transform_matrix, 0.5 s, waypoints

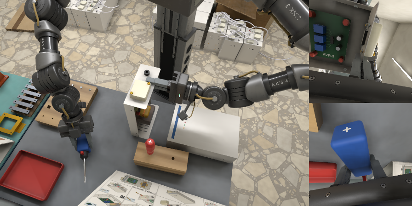R 653 63 47, 33 34 -88, -72 69 0, 42. L 389 190 259, 30 -95 0, 0 0 100, 3. Base. Camera 708 425 794, -42 -28 -86, -56 83 0
right matrix: -0.609 -0.721 0.331 0.653 -0.635 0.693 0.342 0.063 -0.476 -0.002 -0.880 0.047; gripper: 0.042
left matrix: 0.953 0.000 0.302 0.389 0.302 -0.001 -0.953 0.190 0.000 1.000 -0.001 0.259; gripper: 0.003
base: 0.000 0.000 0.000

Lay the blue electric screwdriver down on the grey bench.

right matrix: -0.604 -0.723 0.334 0.653 -0.638 0.690 0.342 0.063 -0.478 -0.006 -0.879 0.038; gripper: 0.032
left matrix: 0.951 0.001 0.309 0.389 0.309 0.001 -0.951 0.189 -0.001 1.000 0.001 0.260; gripper: 0.000
base: 0.000 0.000 -0.001
